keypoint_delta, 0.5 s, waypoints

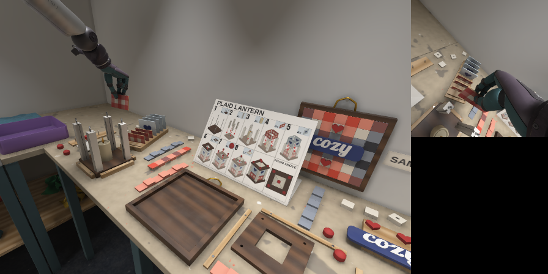R -367 194 824, 1 100 -4, 44 4 90, 0, tips 15 41 124, 23 55 125, 5 54 125, -10 42 56, -22 42 51. Base. Camera 466, 2 41 91, 100 -4 0

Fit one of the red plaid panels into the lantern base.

R479496451517501516527495520t502518492i498491496m501493496r500499501l501499501 B500500500
